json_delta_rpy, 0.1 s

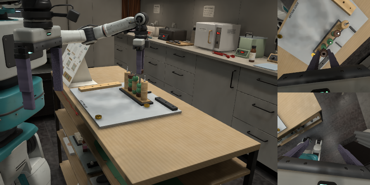R 318 -195 274, 0 0 -100, 0 -100 0, 128. L 437 518 175, 0 0 -100, 8 100 0, 34. Base. Camera 655 -749 493, -16 93 -32, 98 18 3

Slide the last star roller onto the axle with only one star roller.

{"left": {"position": {"x": -0.2, "y": -0.6, "z": -7.2}, "grip": 0.00}}
